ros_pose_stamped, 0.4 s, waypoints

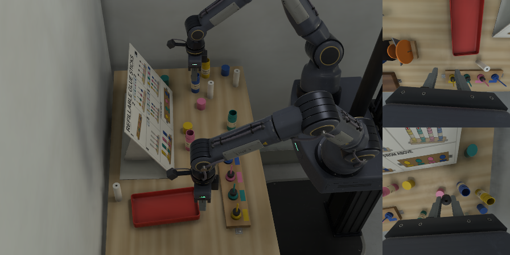R 509 -268 148, 0 -1 -100, -9 -100 1, 23. L 529 297 176, -3 1 -100, -11 -99 0, 42. Base. Camera 636 1059 1430, -6 -64 -77, -100 7 1
right_pose: {position: {x: 0.5094, y: -0.2675, z: 0.1480}, orientation: {x: 0.999, y: -0.044, z: 0.001, w: 0.003}}
right_gripper: {position: 0.0235}
left_pose: {position: {x: 0.5291, y: 0.2968, z: 0.1763}, orientation: {x: -0.998, y: 0.054, z: 0.015, w: 0.002}}
left_gripper: {position: 0.0420}
base: {forward: 0.0000, left: 0.0000, turn_left: 0.000}

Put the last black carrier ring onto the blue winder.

right_pose: {position: {x: 0.4640, y: -0.1252, z: 0.1472}, orientation: {x: 1.000, y: 0.016, z: 0.001, w: 0.000}}
right_gripper: {position: 0.0002}
left_pose: {position: {x: 0.5425, y: 0.3004, z: 0.1818}, orientation: {x: -0.999, y: 0.041, z: 0.000, w: -0.001}}
base: {forward: 0.0000, left: -0.0001, turn_left: 0.001}
